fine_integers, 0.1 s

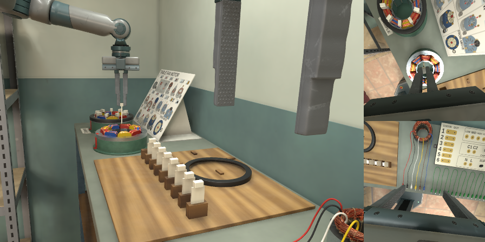R 466 -233 286, 0 0 -100, 0 -100 0, 128. L 483 614 160, 0 -1 -100, 98 -21 0, 11. Base. Camera 286 -477 331, 36 91 -21, 93 -37 3
46625,-23319,28590,-31387,6,27,12800,48257,61362,15991,24450,19657,-62,1109,0,0,0

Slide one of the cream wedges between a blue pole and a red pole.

46648,-23308,28609,-31384,7,10,12800,47671,64401,15835,22806,21489,46,0,0,-5,-1
